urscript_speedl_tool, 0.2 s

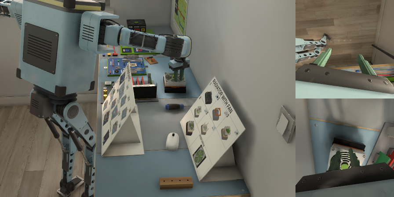R 199 937 1738, 1 100 1, -88 1 -48, 26. L -624 758 2076, -1 100 1, 20 -1 98, 82. Base. Camera 1021, 1 53 85, 100 -2 0

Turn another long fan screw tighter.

speedl(in_tool([0.035, -0.056, -0.004, -0.02, 0.00, -1.96]), a=5) # right
rq_move(195) # right
speedl(in_tool([0.000, 0.000, 0.000, 0.00, 0.00, 0.00]), a=5) # left
rq_move(64) # left
set_base([0.000, 0.000, 0.00])
